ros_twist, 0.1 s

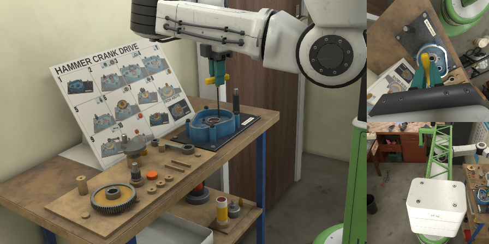R 80 -462 1016, 0 0 -100, 30 96 0, 15. Base. Camera 983 283 1376, -65 -65 -38, -68 73 -7

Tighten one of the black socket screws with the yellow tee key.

twist: {linear: {x: -0.002, y: 0.000, z: -0.024}, angular: {x: 0.00, y: 0.00, z: 0.00}}
gripper: {position: 0.000}
cmd_vel: {linear: {x: 0.000, y: 0.000}, angular: {z: 0.00}}
